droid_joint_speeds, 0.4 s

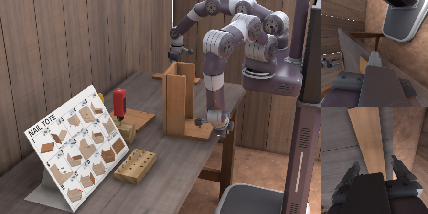R joints 11 71 8 56 0 45 -11, 582 -285 808, 0 0 -100, 1 -100 0, 94. L joints 68 51 36 102 25 40 85, 161 277 799, -1 -75 -67, 0 67 -75, 0. Torso joints 725. Base. Camera -192 1885 1663, 34 -84 -42, -93 -37 0

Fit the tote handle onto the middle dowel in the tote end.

[-0.01, 0.19, -0.01, -0.14, -0.01, -0.03, 0.01, 0.00, 0.00, 0.00, 0.00, 0.00, 0.00, 0.00, 0.00, 1.00, 0.000, 0.000, 0.000, 0.000]
